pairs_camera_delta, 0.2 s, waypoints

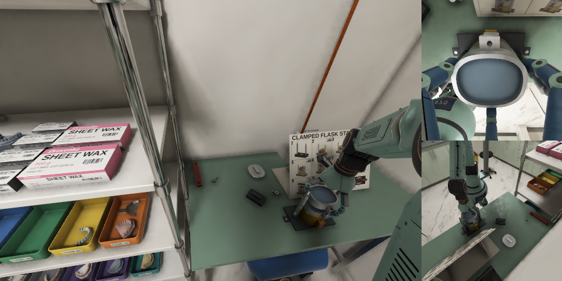R 417 211 582, 0 80 60, 93 22 -30, 96, tips 0 -59 147, 47 27 146, -48 27 146. Base. Camera 663, 0 -80 -60

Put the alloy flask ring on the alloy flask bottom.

position x=+1 y=+3 z=+3 rotation rx=-0.2 ry=+0.1 rz=+0.3 grip=-14 thumb thumb_x=+0 thumb_y=+24 thumb_z=-2 index index_x=-33 index_y=-18 index_z=-8 middle middle_x=+33 middle_y=-18 middle_z=-7 | base forward=+0 left=+0 turn_left=+0.0
